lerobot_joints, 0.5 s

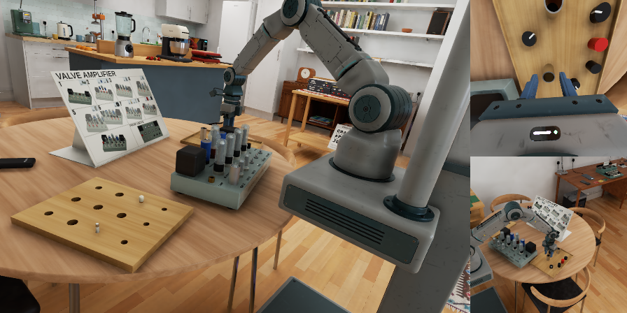R joints 15 50 3 88 -3 43 -30, 625 -128 798, 0 0 -100, 33 -94 0, 44. Torso joints 484. Base. Camera -99 772 1128, 56 -75 -35, -77 -63 13
{"j1.pos": 14.7, "j2.pos": 49.6, "j3.pos": 2.8, "j4.pos": 87.6, "j5.pos": -3.1, "j6.pos": 42.8, "j7.pos": -29.9, "grip.pos": 40, "t1.pos": 484.4, "forward.pos": 0.0, "left.pos": 0.0, "turn_left.pos": 0.0}

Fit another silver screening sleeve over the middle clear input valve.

{"j1.pos": 14.6, "j2.pos": 52.2, "j3.pos": 2.7, "j4.pos": 87.5, "j5.pos": -3.2, "j6.pos": 40.4, "j7.pos": -29.8, "grip.pos": 40, "t1.pos": 484.4, "forward.pos": 0.2, "left.pos": 0.0, "turn_left.pos": 0.0}
